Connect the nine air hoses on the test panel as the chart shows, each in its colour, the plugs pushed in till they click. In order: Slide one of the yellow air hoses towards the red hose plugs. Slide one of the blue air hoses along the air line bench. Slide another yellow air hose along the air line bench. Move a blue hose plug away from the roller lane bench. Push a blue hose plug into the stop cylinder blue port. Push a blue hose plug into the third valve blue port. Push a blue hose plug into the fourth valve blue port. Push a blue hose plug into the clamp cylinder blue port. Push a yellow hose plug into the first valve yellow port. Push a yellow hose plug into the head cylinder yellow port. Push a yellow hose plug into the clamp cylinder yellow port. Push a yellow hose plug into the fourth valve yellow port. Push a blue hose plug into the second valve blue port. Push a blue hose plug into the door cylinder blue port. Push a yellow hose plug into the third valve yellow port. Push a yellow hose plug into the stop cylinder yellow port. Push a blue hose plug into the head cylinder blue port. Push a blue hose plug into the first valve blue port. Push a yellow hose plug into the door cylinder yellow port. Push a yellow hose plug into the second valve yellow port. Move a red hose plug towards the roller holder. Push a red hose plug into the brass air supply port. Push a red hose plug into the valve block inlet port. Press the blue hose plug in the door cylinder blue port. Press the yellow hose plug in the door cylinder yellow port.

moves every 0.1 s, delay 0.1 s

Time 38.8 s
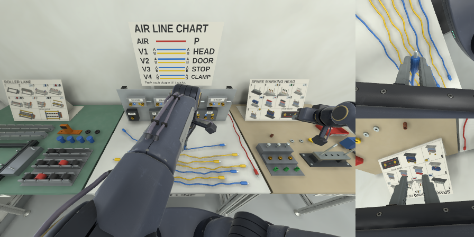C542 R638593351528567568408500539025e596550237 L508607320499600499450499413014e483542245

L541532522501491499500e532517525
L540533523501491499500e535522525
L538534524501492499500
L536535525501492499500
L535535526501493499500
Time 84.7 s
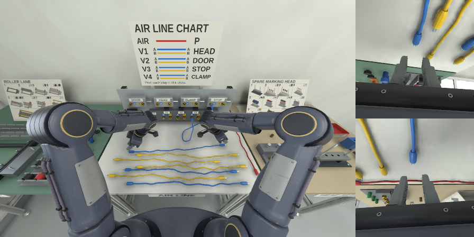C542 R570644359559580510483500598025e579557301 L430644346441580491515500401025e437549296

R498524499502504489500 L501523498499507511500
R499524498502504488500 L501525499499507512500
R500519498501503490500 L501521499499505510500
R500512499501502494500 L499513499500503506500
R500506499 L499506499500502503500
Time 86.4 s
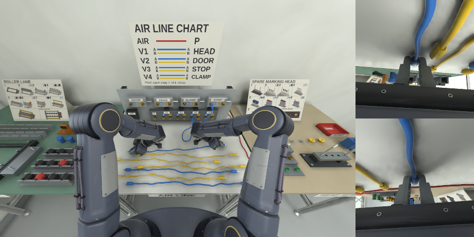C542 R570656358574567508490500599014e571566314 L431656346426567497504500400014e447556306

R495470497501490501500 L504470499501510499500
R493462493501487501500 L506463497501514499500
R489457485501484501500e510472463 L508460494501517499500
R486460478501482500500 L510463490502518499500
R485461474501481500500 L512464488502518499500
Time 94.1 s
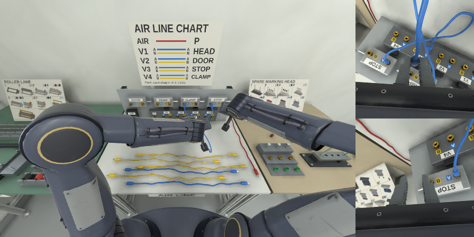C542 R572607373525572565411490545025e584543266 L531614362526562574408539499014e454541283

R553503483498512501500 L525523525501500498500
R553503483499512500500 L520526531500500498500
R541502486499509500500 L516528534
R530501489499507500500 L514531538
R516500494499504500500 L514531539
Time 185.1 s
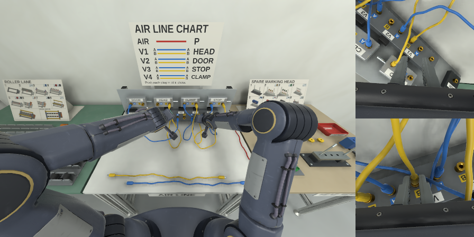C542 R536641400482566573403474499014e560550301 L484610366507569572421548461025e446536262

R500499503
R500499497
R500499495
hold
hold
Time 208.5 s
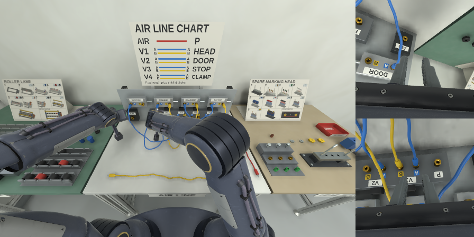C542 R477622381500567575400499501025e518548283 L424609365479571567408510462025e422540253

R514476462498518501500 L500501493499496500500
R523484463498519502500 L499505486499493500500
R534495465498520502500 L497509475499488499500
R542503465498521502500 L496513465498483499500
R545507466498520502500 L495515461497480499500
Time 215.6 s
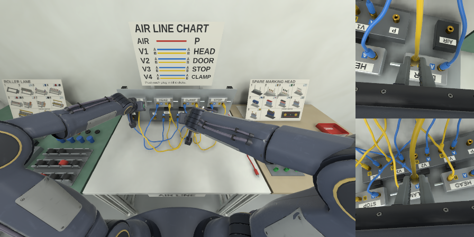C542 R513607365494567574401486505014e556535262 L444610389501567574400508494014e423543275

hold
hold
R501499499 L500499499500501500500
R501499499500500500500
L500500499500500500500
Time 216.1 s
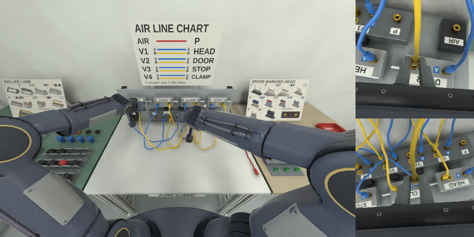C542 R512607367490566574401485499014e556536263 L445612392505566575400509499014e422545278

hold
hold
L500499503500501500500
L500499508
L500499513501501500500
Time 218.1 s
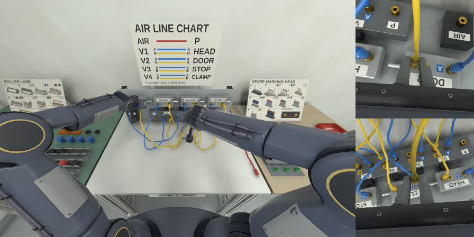C542 R512607367490566574401485499014e557536263 L444612399506566575400509500014e422547284

hold
hold
hold
R501499498 L501497496
R506501495500500503500 L500490488
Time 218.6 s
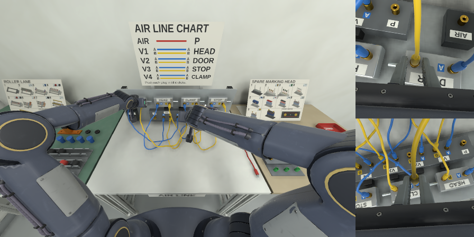C542 R512607367490566574401485499014e556536263 L444612400506566575400509500025e422547284

R512503491500500508500 L498481478
R522506484500500514500 L492473467500497501500
R528508481500500517500 L484474461500493502500
R528512483500499518500 L472479458499490502500
R520514491500499516500 L463487460499489502500
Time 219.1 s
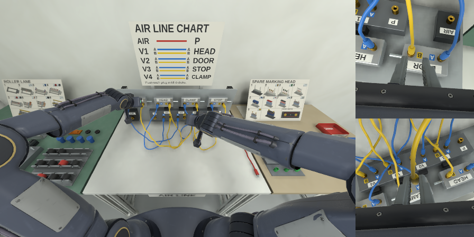C542 R520609362478563574405468500014e568537258 L441603388502566575400508496025e421542271

R511517502499500512500 L457491461499489502500
R502519512500500508500 L460492463499490502500
R494524523500500504500 L459492463499490502500
R488528532500500502500 L458491461499490502500
R483530538 L457491460499489502500
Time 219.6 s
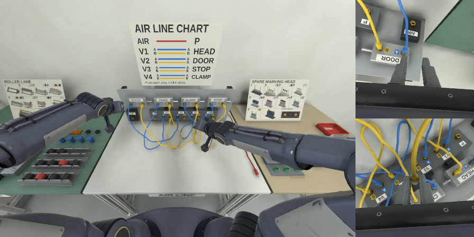C542 R524619366466558574413451499014e569538265 L421597369486567573403504477025e421540250

R482531540 L457491459499489502500
R482530539 L464492466499491502500
R482530539 L474494474499493502500
R485526533 L486496486
R488519525 L495498494
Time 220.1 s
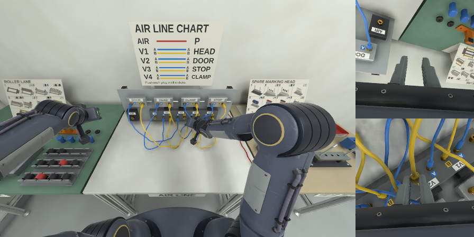C542 R515635386466558574413450499014e551544291 L402593351472567569408501462025e424541233

R493509513
R497503505
hold
hold
hold
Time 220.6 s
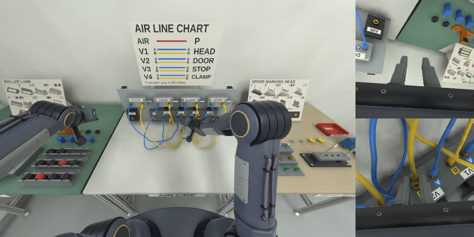C542 R512641393466558574413450499014e546549299 L401593349471567568408500461025e424541232

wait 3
R500499504
R500499509
R501499513
R501499514
R501499516
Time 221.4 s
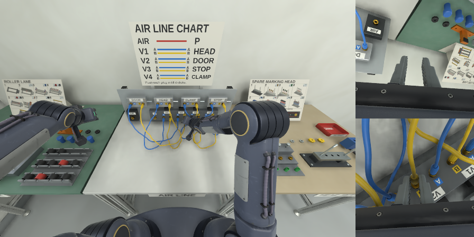C542 R512641396466558574413450499014e547550301 L401593349471567568408500461025e424541232

R500499518500500501500
R500498516500500501500 L500500500500499500500
R500499511
R501498503
R501498496
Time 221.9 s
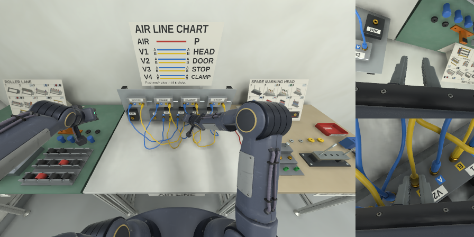C542 R512641401465560572413450500014e552553305 L400593350470567568408500460025e424541233

R500498495
L501498498
R500498496
hold
R500498497
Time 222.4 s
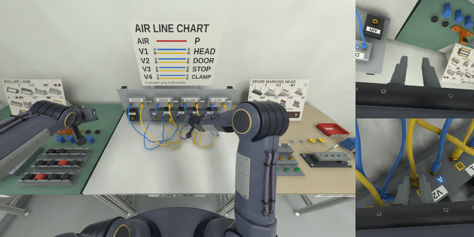C542 R512641399466558574413450500014e549552302 L400593349470567568408500460025e425541232

R500498502
R500498507
R501498509
R501498508
R501498506
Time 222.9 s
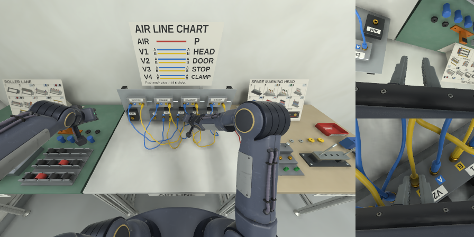C542 R512641401466559573413450500014e552553305 L400593349470567568408500460025e424541233

R501498504502501500511
hold
R500498504
hold
hold
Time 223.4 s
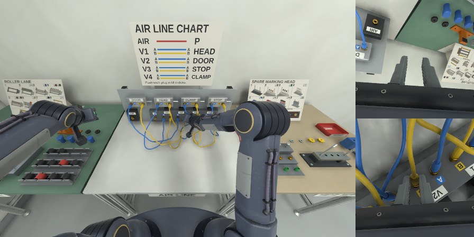C542 R512641400466559573413450500014e550552304 L400593349470567568408500460025e424541233

hold
R501498498 L499499498
R504494492 L493499498
R507488484 L484499499
R512479473 L471499499
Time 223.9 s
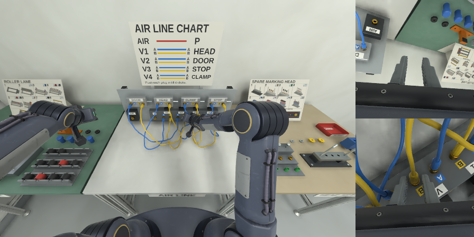C542 R512640400466558574413450500025e550552303 L399593349470567568408500460025e424541232

R517471463499499500503 L458499499
R520467457 L451499498
R520468457498499499500 L451499498
R517472461496499498500 L455499499
R517475466494499497500 L461499499
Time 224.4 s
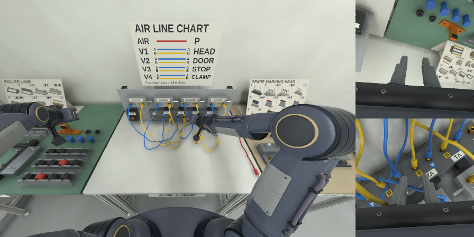C542 R520626383466559573413450499025e564542284 L379593349471567568408501460025e423540237

R517478467493499496500e535500465 L466499499
R522479463490498494500e523498460 L470499499
R527483459487497493500 L477499498
R536491461486496492500 L487499499
R543500464486496492500 L496499499
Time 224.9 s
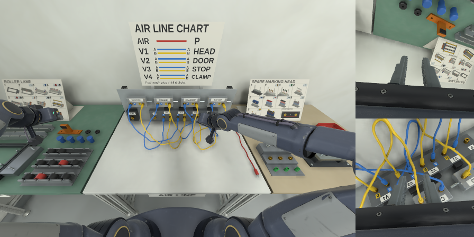C542 R531615365470572563409458504028e580541264 L362593349471567568408500460025e422540245

R548506465486497492500
R550509466486497493500
R551509466486497493500
R552509466486497492500
R551509467486497492500
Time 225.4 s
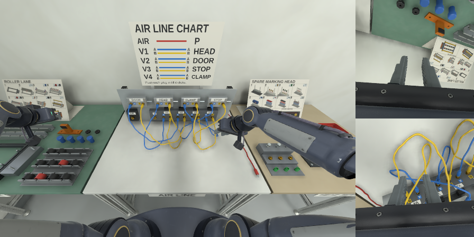C542 R555618348478588543404472507028e579540250 L360593349470567568408500460025e422540246

R551509467486497492500
R553509466486497492500
R553509466486497492500
R552508467486497492500
R552510467486497492500 L500499499
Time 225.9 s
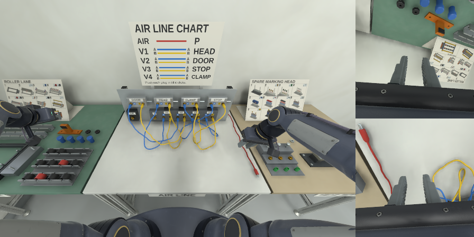C542 R581622331489597520401487506028e577539246 L360593349470567568408500460025e422540246

R545515471488498493500
R536523476490498494500
R524535484493499495500
R512543492
R505541496499500499500
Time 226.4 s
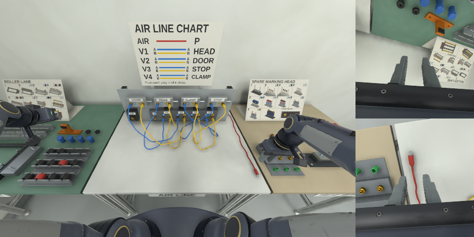C542 R601632319499600501400499504028e579540251 L360593349470567568408500460025e422540246

R501530498
R500516499
hold
hold
hold
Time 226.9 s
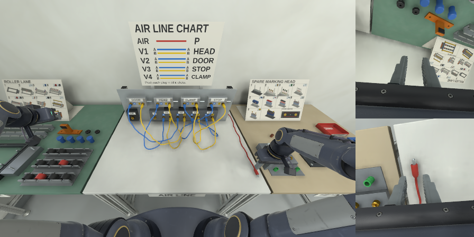C542 R602646318500600500400500504028e582541258 L360593349470567568408500460025e422540246

hold
hold
L499500499
hold
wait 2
R500508498
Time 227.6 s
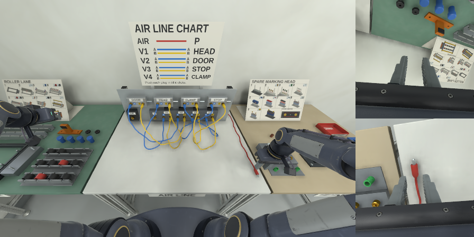C542 R602646318500600500400500504028e582541258 L360593349470567568408500460025e422540246

R500518498500499500500
R500525498
R500525498
R500520498
R500512499
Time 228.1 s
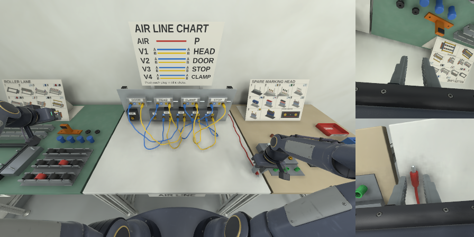C542 R602656317500600500400500503028e585543263 L360593349470567568408500460025e422540246

R500506499
hold
hold
R500499500500499500472
hold
R500500499500500500500
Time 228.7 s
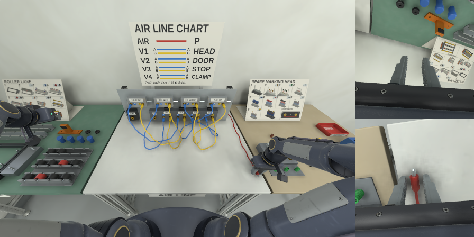C542 R602658317500600500400500503028e586543265 L360593349470567568408500460025e422540246

R500500499
hold
hold
hold
hold
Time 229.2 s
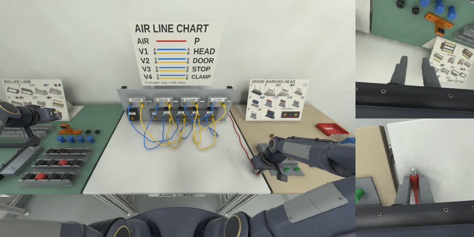C542 R602658317500600500400500503014e586544265 L360593349470567568408500460025e422540246

hold
Re497499502
Re494498504
hold
Re492498505
hold
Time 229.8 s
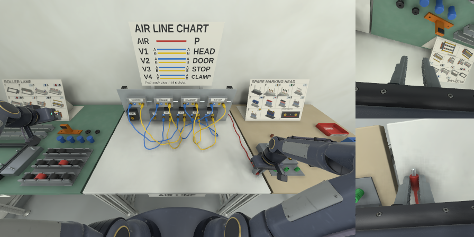C542 R602658317500600500400500503014e585543266 L360593349470567568408500460025e422540246

Re491497506
Re491497507
Re490497507
R500498499e492498505
R500492499
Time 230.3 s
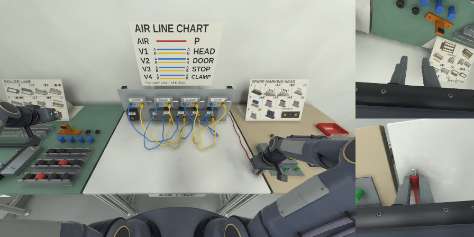C542 R602658317500600500400500503014e580542269 L360593349470567568408500460025e422540246

R500482499
R500469498
R499456497501501500500
R497449495502502500500 L500499498
R494447492503502500500
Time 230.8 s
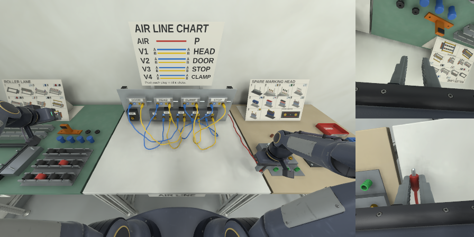C542 R602646317500600501400500503014e579540259 L360593349470567568408500460025e422540246

R492445489505503501500
R491444487505504501500
R491444487505504501500
R490444488505504500500
R489443488506505501500
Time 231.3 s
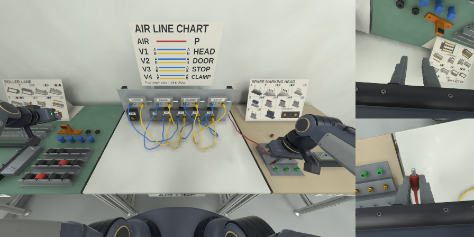C542 R598618312500600509400499509014e582544232 L360593349470567568408500460025e422540246

R488444489506506502500
R487444491507507502500
R486442493509508503500
R485443494510509504500
R484444496511510504500
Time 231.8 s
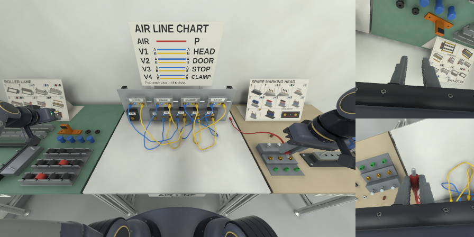C542 R592589307499598522402495520014e583549219 L360593349470567568408500460025e422540246

R483443498512512505500
R482443499513513506500
R480445499513513506500
R479450499512513506500
R475457499510513506500
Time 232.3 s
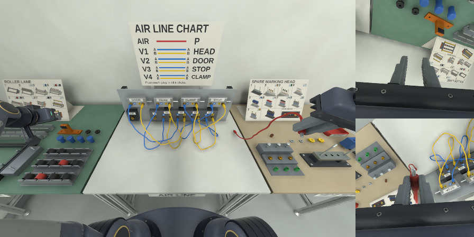C542 R583560305497591542409480537014e582550216 L360593349470567568408500460025e422540246

R470464499509514506500
R463473498507514507500e496497503
R458482498505513508500
R452491498503512508500
R448498498502513508500
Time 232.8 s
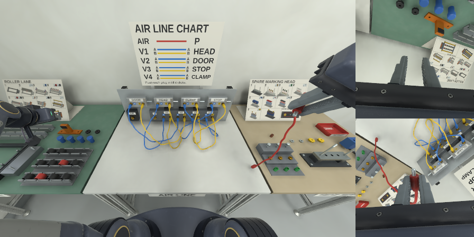C542 R566543305500584555424464554014e579548217 L360593349470567568408500460025e422540246

R444504497501513509500
R443506497500513510500
R444508497500512509500
R444509498500512509500
R444512498499511508500
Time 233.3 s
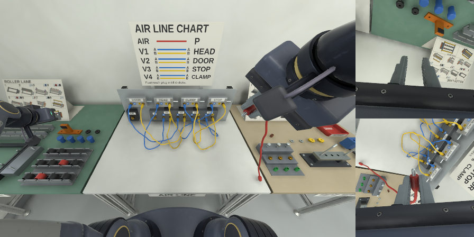C542 R538544303500583556444454569014e573544221 L360593349470567568408500460025e422540246

R447516499497510507500
R449522499496508506500
R453526500495507505500
R454531500493506504500
R456536501492504504500
